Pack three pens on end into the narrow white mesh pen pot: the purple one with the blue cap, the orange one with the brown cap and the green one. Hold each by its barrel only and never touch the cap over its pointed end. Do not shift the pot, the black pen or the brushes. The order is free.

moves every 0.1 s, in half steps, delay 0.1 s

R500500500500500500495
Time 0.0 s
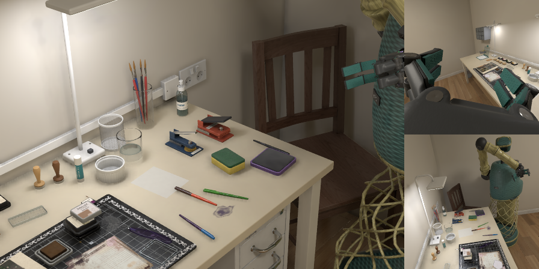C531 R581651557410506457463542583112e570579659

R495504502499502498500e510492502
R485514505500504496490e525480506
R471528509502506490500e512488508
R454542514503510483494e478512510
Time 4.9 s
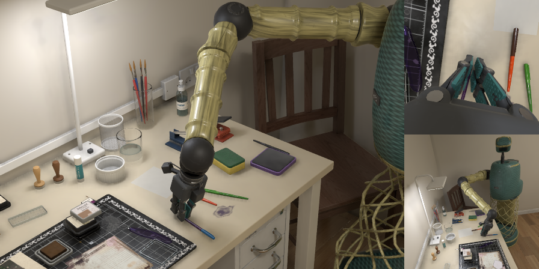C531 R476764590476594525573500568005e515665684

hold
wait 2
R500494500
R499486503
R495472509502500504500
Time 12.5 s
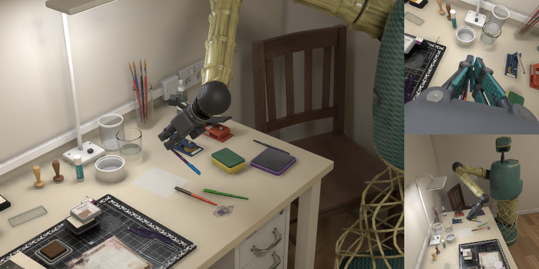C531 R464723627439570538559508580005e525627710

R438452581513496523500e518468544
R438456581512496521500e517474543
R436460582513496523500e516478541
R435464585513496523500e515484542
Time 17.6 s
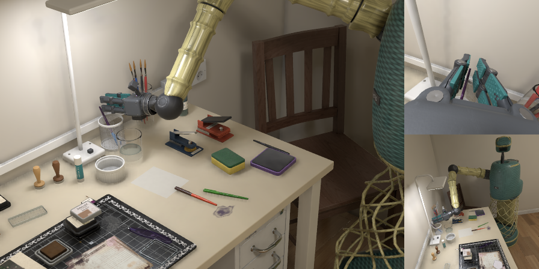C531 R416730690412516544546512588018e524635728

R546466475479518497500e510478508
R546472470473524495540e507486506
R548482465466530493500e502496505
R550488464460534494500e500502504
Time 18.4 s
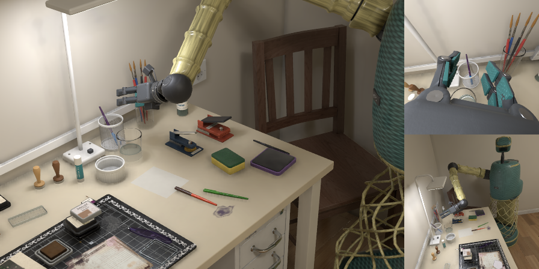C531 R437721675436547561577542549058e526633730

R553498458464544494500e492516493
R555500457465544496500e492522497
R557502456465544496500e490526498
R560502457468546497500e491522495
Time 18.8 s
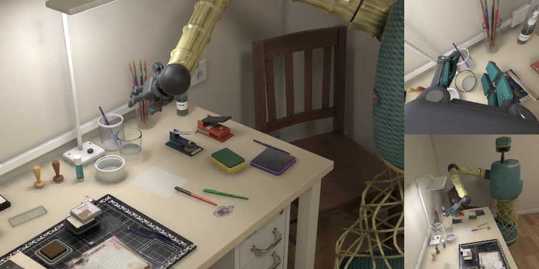C531 R449720666456565562587548510058e524637729

R561506455468548497500e496498482
R562510452469548499500e500488480
R563510451471548500500e497502488
R563514451471548500500e493520499
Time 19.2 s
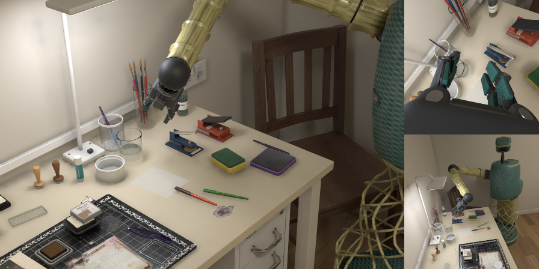C531 R462722656477580556583546469058e523637726

R563518451472550502500e493524503
R567520450473552504500e494524505
R568524447475552507500e494524507
R566526448476550509500e494522507
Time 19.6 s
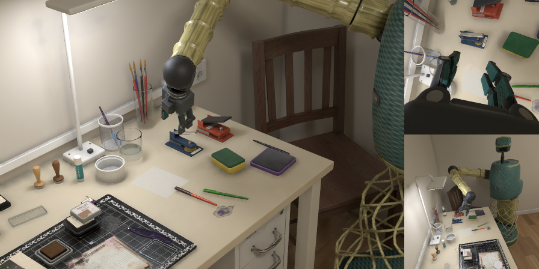C531 R476725645493590544564538433058e522642727

R568530447476550511500e496518506
R568534447477550513500e495520504
R568538447478548514500e495520504
R568538447478548519500e496514502
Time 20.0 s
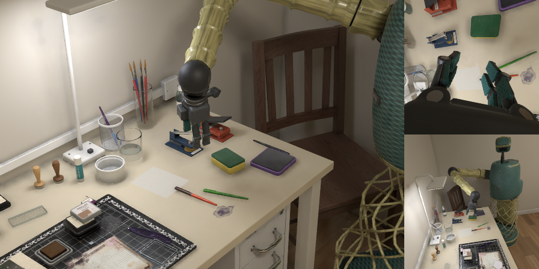C531 R490732633497595530531529410058e521645728

R568542447480546523500e495512489
R567544445479544527500e494510483
R565548446480542529500e493508475
R560546453481538531500e492506464
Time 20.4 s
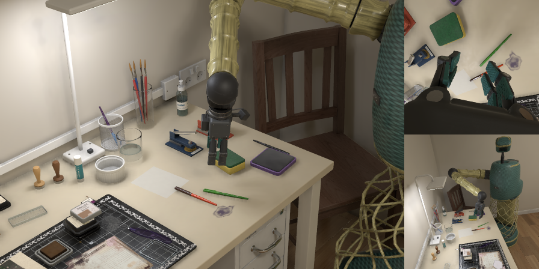C531 R504741621487598518495517402058e520647724

R552540461483530530500e492506464
R542532467487524524500e493508461
R529522476490516518500e494508468
R518514485494510511500
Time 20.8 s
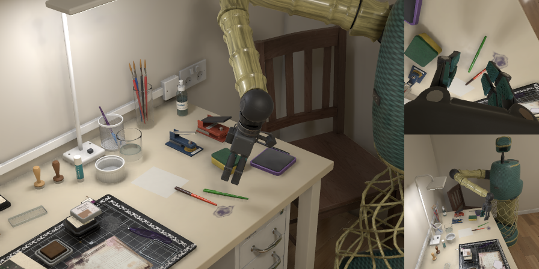C531 R515749613470595512472503404058e518648715

R510506493
R504502498498500501500
hold
R498500501500500500500
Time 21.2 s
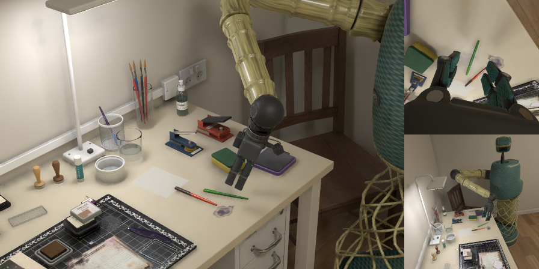C531 R516751612467594510469500405058e518649714

hold
hold
hold
hold
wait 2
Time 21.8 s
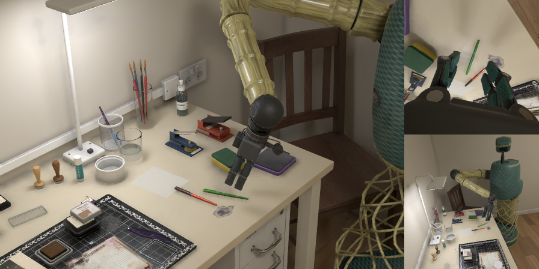C531 R516751612467594511469500405058e518649714

R501500502
hold
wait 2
R499510498500500500476
R499524498
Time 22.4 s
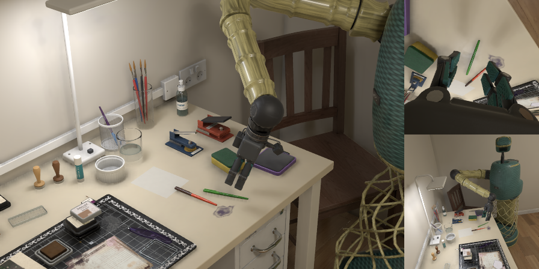C531 R516751612467594511469500405058e518649714

R499540498e494526487
R501550497501498502500e491534491
R502546499
R502536499
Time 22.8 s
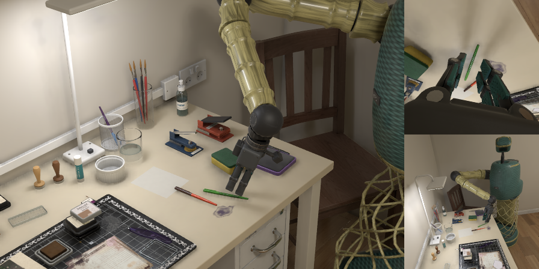C531 R516760612467594511470500405034e516655712

R502522499
R500512500
hold
hold
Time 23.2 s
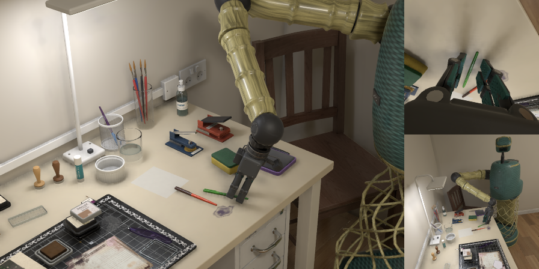C531 R516764611466594510470500405034e516656711

R500506500502500499490
R500506500502500499490
R501506502502500499469
hold
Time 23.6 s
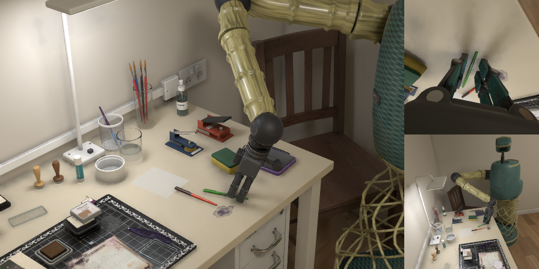C531 R516764611467594510470500405021e516657711

hold
hold
hold
hold
R498496501
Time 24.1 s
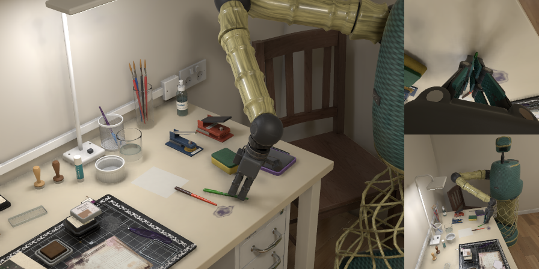C531 R516764611467594510470500405004e516657711

R497486503503498501500
R494474505503492501500e504484509
R489464509504486500500e506476522
R479456516508476498500e510462526
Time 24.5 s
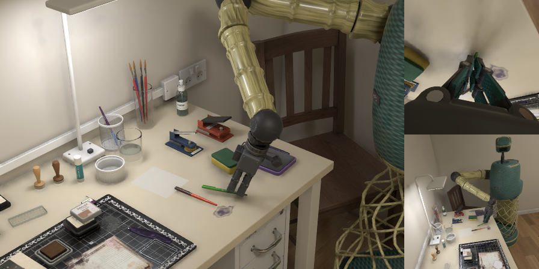C531 R515759613466593511475502403004e517653713

R471450522513466499500e513454529
R462448528517458499500e516450535
R458450533520454500500e518452534
R455454536522452499500e518452536
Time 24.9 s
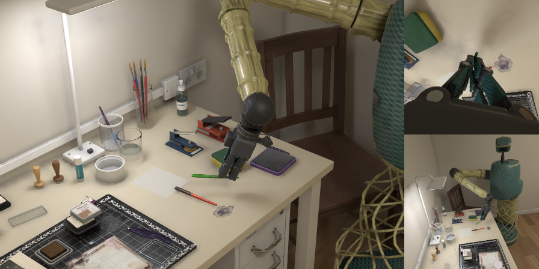C531 R507748619464592511505514401004e520643720

R453454537524450500500e520452528
R450454536525450502500e520454528
R451454538527452501500e521456526
R451456538528454503500e521456521
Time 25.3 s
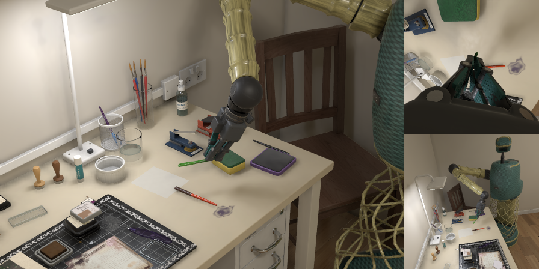C531 R497739627459590514540532414004e525633727

R449456539529454502500e522456519
R448458539531454501500e521460517
R448460541532454503500e521462517
R448460541532456503500e520464515
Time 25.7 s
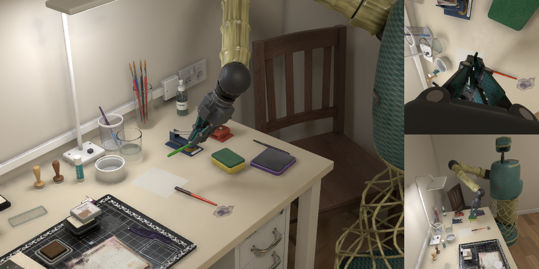C531 R486729636452586519565549442004e529624731

R447462542534456502500e521466512
R446464540536458501500e519468513
R447464542536458501500
R447466542538458500500
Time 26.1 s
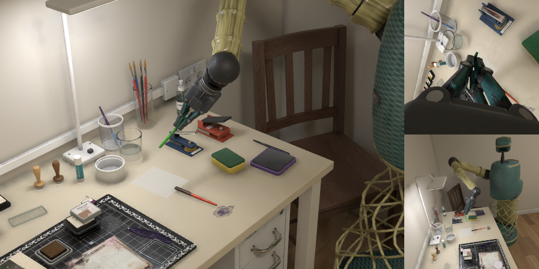C531 R474721646445580524578559480004e534617733

R445468543538458500500
R444470541537460499500e517478508
R443472544539462498500e514480507
R444476545540462495500e513480505
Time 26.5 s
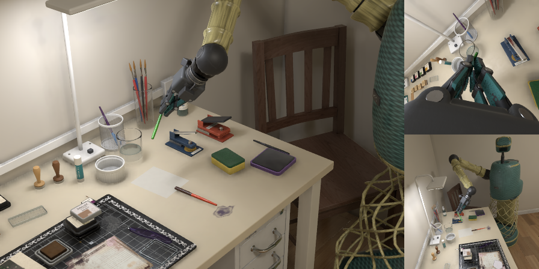C531 R462715656438573528579558521004e538612735

R445476543540462495500e512480503
R445478543541462494500e512482501
R443480544541464492500e511484499
R445482543540466491500e510486498
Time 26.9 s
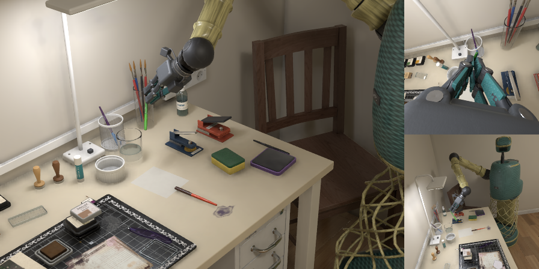C531 R449710666434568532570541558004e540608735

R448486541539466489500e507488497
R455488536533472491500e505490496
R463492530527478492500e503494497
R476494520519484494500
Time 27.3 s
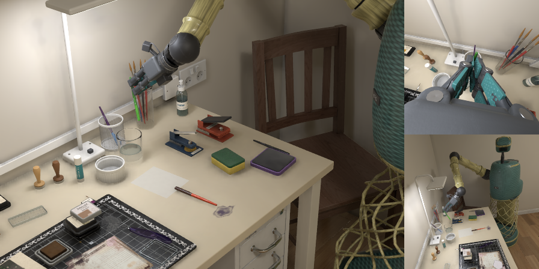C531 R439708674432565535558518579004e541606734

R485496511512490497500
R494496505
hold
hold
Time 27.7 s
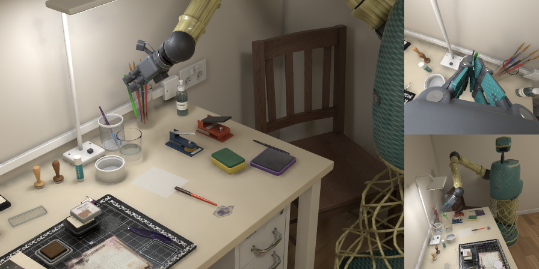C531 R437707676431564535554513583004e541606734

R491502504
R478504510
R462508517499498498500
R445510525e486524508
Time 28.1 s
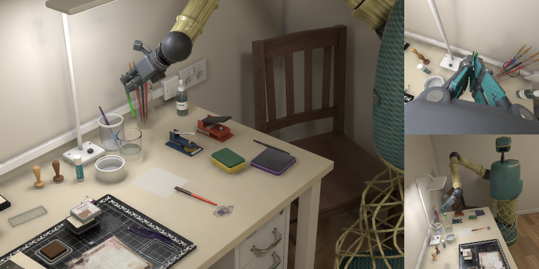C531 R433708678432564535554513583004e540608734

R434512533500498500500e480534509
R428516535e478536506
R435522530500498500500e478536501
R446530522e478538499
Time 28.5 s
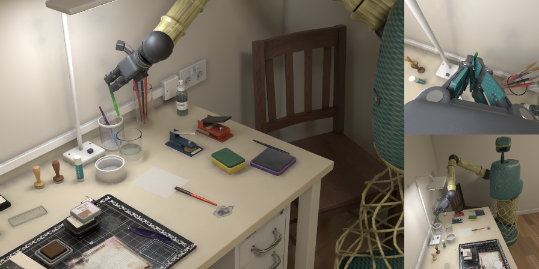C531 R418712685432565534554512583004e536615735

R465544514501498502500e479536497
R482556508e480534494
R496568502e481536491
R501572497e481538491
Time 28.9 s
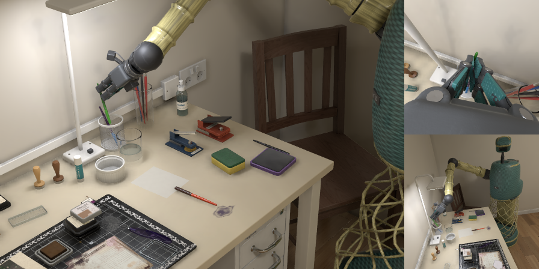C531 R413723688432565534553513584004e531623733

R501572497e480538489
R502566499e481536491
R504554498e486530493
R504538498e491522495
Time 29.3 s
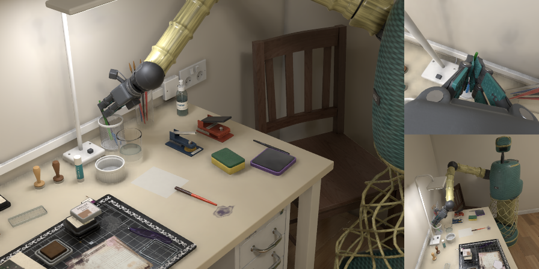C531 R413738688431564534553513584004e527631731

R501520497
R501512497
hold
R500500500500500500512
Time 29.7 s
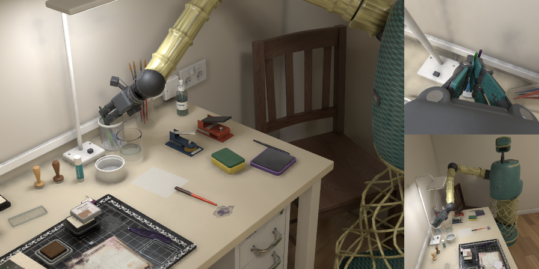C531 R413741687431564534553513584004e526633731

hold
hold
hold
hold
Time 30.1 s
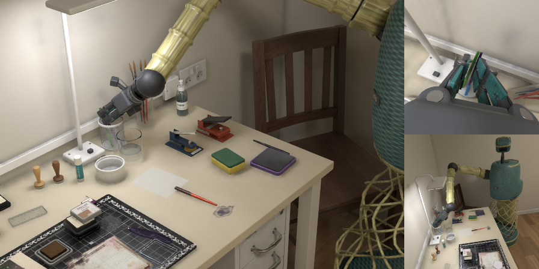C531 R413741687431564534553513584018e526633731

hold
R504492498
R509484496
R515470493
R519458489497502499500e513472509
